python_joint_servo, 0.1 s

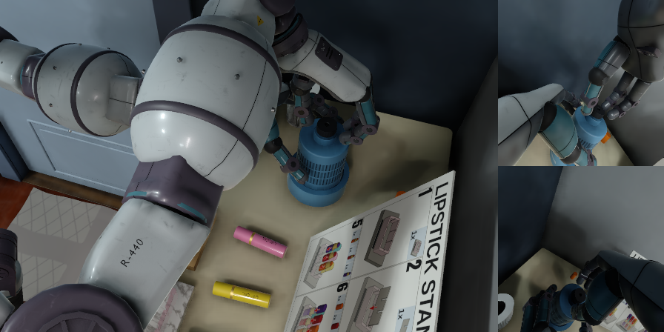R joints 73 21 -69 95 25 -101 88, 750 -3 168, 0 0 -100, 88 -48 0, 43, tips 22 27 153, 34 91 154, 9 91 154. L joints 27 13 -36 104 -28 -60 120, 738 5 100, 69 -50 -53, -60 -80 -1, 98, tips 21 1 154, 34 -118 155, 9 -118 155. Torso joints 539. Base. Camera 565 -497 785, 8 57 -82, 99 -13 0
right.servo_j([1.272, 0.368, -1.204, 1.650, 0.429, -1.756, 1.528])
right.gripper.move(0.043)
right.move_thumb(0.022, 0.027, 0.153)
right.move_index(0.034, 0.091, 0.154)
right.move_middle(0.009, 0.091, 0.154)
left.servo_j([0.474, 0.224, -0.628, 1.817, -0.495, -1.051, 2.096])
left.gripper.move(0.098)
left.move_thumb(0.021, 0.001, 0.154)
left.move_index(0.034, -0.118, 0.155)
left.move_middle(0.009, -0.118, 0.155)
torso.move(0.539)
base.move(0.000, 0.000, 0.000)

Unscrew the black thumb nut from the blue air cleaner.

right.servo_j([1.269, 0.369, -1.205, 1.650, 0.428, -1.752, 1.529])
right.gripper.move(0.039)
right.move_thumb(0.022, 0.025, 0.153)
right.move_index(0.034, 0.090, 0.154)
right.move_middle(0.009, 0.090, 0.154)
left.servo_j([0.493, 0.225, -0.650, 1.785, -0.498, -1.047, 2.122])
left.gripper.move(0.097)
left.move_thumb(0.021, -0.001, 0.154)
left.move_index(0.034, -0.116, 0.155)
left.move_middle(0.009, -0.116, 0.155)
